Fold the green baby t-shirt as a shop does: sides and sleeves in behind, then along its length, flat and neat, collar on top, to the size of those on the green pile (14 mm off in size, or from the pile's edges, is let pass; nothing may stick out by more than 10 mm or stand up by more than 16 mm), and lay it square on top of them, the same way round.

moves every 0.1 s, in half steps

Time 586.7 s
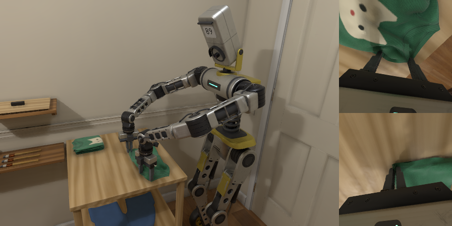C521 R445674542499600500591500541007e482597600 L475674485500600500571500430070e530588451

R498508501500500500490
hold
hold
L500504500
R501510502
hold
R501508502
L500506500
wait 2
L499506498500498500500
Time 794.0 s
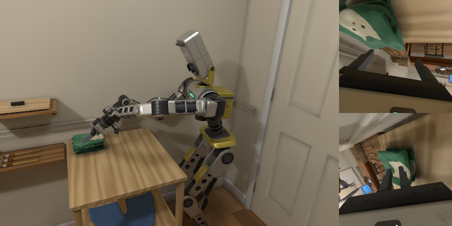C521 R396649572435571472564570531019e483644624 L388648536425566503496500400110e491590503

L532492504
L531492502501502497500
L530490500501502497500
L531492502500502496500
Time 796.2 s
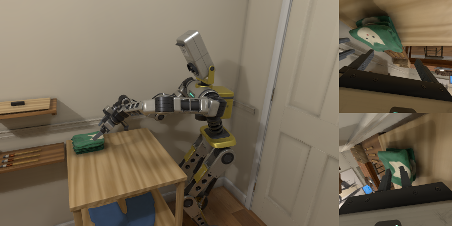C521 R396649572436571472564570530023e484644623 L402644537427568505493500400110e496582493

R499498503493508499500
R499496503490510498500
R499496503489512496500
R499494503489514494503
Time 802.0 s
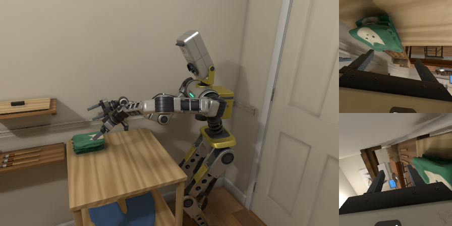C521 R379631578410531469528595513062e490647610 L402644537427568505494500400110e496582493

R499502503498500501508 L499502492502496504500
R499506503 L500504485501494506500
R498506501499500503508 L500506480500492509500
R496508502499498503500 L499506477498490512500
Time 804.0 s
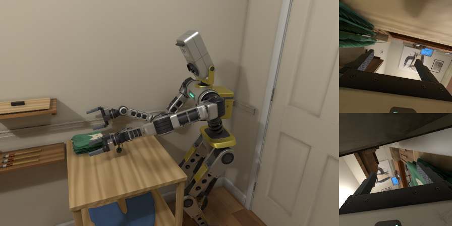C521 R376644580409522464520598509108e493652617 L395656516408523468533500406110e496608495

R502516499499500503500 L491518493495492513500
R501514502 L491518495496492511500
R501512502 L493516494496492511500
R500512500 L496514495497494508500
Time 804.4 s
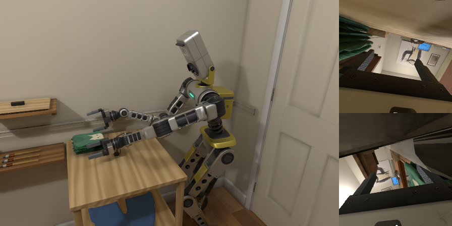C521 R376647580409521464519598508108e494653618 L393660515409514462539500408110e495615501

R500512500 L496512495496496506500
R500508500 L497508497498496505500
L497506499
hold
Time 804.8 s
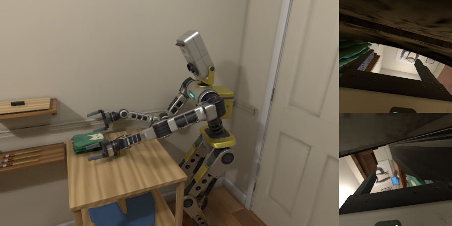C521 R376648580409521464519598508108e494653618 L393662514409511459541501409110e495618504

hold
hold
R502500499
R501500497 L499500503
R502502495 L498500505
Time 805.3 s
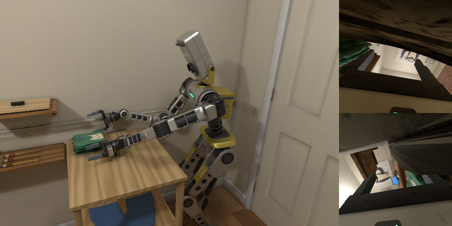C521 R377648580409521464519598508108e495653618 L393662515409511460541501409110e494618504

R502500495 L498500505498500501500
R504500494 L498500505
R504500494 L497500508
R504502494 L495500509
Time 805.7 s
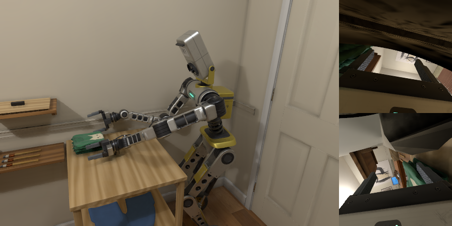C521 R377648578409521463519598508108e495653617 L392662516409510459541500409110e494618506

R502500495 L497500508
R501500493 L497500508
R503500492 L497500508
R504500494 L497500508
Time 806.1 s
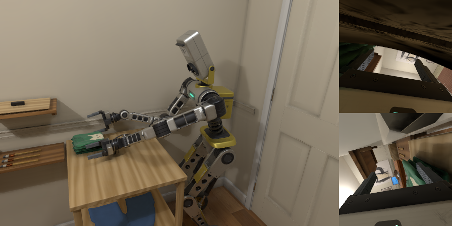C521 R378648577409521463519598508108e496653615 L391662518409510459541500409110e494619508

R504500494 L497500508
R504500494500498500500 L497500508
R504500494 L497500508
R502500495 L498500505
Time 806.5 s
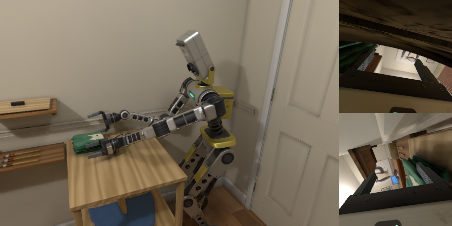C521 R379648576409521463519598508108e496653615 L391662519409510459541500409110e494619510

R501500493 L498502505
hold
L499500503
hold
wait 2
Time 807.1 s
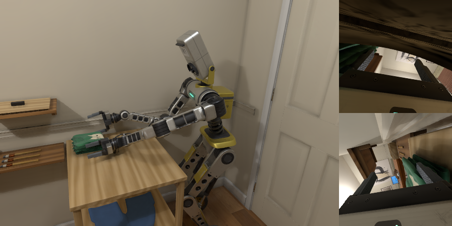C521 R379648575410521463519598508108e496653614 L390662520409511459541500409110e493619511

R499500503 L501500497
R500500504 L502500495
R498500505 L504500494
R498500505 L504500494
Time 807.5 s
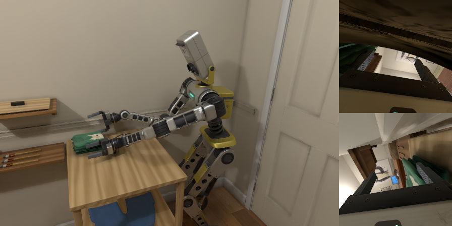C521 R378648576410521463519598508108e496653615 L391662519409511459541500409110e494619509

R496500506 L503500492
R497500508 L502500490
R497500508 L504500489
R497500508 L505500491e496492495
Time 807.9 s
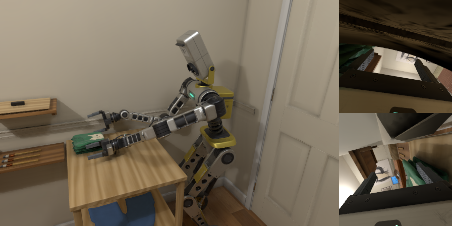C521 R378648577410521463519598508108e496653616 L392662517409511459541500409110e494619507

R495500509 L503498492e498492494
R495500509 L503498492
R496500506 L505500491
R498500505 L503500492
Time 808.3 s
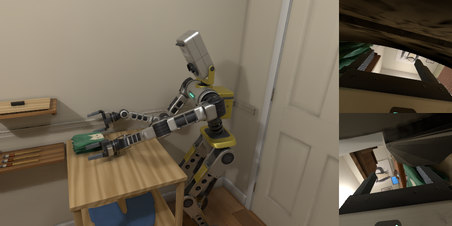C521 R377648579410521463519598508108e495653618 L392662516409511459541500409110e494617506

R498500505 L501500493
R498500505 L502500495
hold
hold
hold
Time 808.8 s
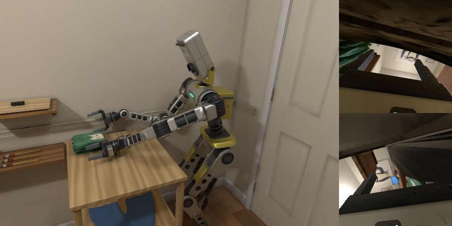C521 R377648580410521463519598508108e494653618 L393662514409510459541500409110e494617505

R495500498 L497500499
R489500496 L495500498
R486500493 L495502498
R485498491 L492502497500502500500
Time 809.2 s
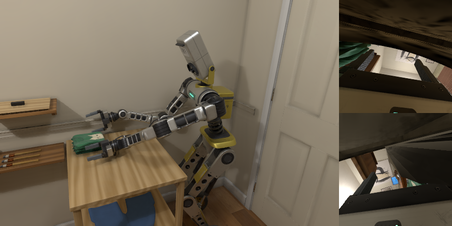C521 R374648579410521463519598508108e493652618 L392662514409510459541500409110e494617505

R483498490 L490500498
R481500491 L492500497499502498500
R479500492 L491500495501502497500
R478500490 L489498494502502499500
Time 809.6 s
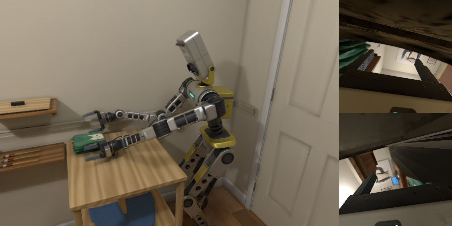C521 R370648577410521463519598508108e489648617 L390662513409511461539500408110e494618506

R478500490 L489500496500502500500
R478498490 L490500498499504498500
R477498488 L489500496
R478500490 L489500494502502499500
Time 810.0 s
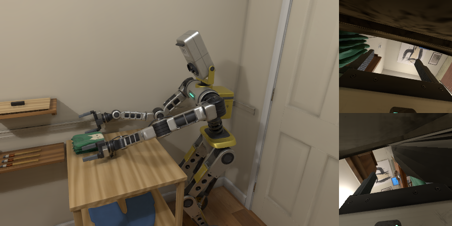C521 R365648574410520463519598508108e484643616 L387662512408512463537500407110e494618506

R478500490 L490502498
R479500492 L491500495500502500500
R482500493500498500500 L492500497
R484500494 L492500497499502498500
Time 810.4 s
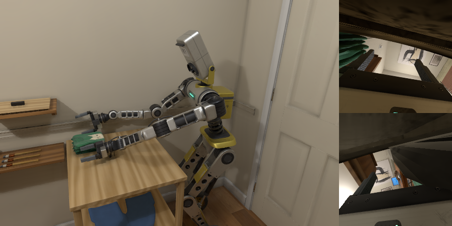C521 R361648573410521462519598508108e479637615 L385662511408512464536500407110e494618508

R486500493 L493500499
R489500494 L494498496502502499500
hold
L499500498500500500500
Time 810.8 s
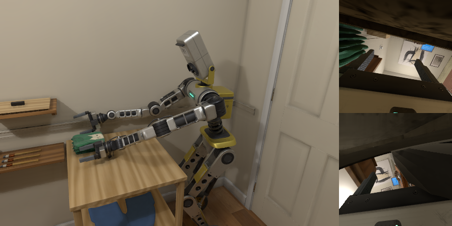C521 R358648572410521462519598508108e476632615 L384662511407514465535500406110e494618508

hold
R499500498
hold
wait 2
L498498501
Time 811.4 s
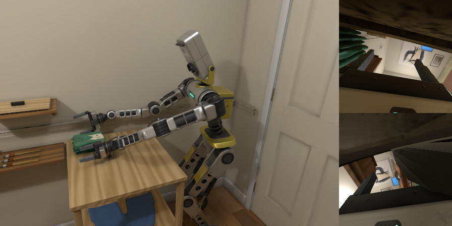C521 R358648572410521462519598508108e476632615 L384662511407514465535500406110e494618508

R500498500e502512499 Le498500494
Re503524497 L500498500e497502488
Re503528497 Le499506483
Re501530497 Le499508483
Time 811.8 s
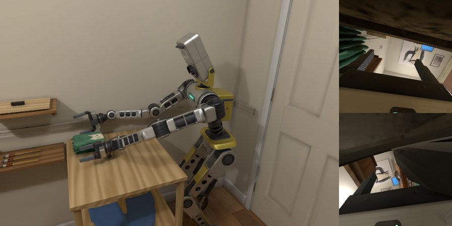C521 R358648572410521462519598508108e477636615 L384662511407514465535500406110e493619506

Re500534496 Le498510481
Re500534496 Le499512483
R500498500e498532496 Le499512483
Re498532496 Le500512485
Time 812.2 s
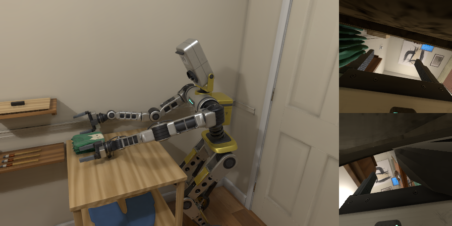C521 R358648572410521462519598508108e476643614 L384662511407514465535500406110e493621502

Re496532495 Le501514487
R500500500e497528497 Le501514487
Re497524497 Le500512491
Re497518497 L500500500e499510494
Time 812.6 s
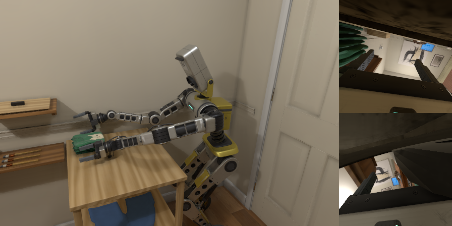C521 R358648572410521462519598508108e476650613 L384662511407514465535500406110e493624499

Re497514497 L500502500e500508496
R500502500 L500502500
hold
hold
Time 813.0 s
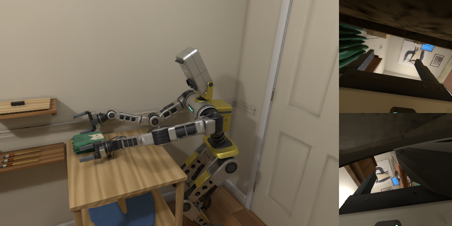C521 R358648572410520462519598508108e476652613 L384662511407514465535500406110e493625499

hold
hold
L500500500
R499500498
R497500497 L495500498
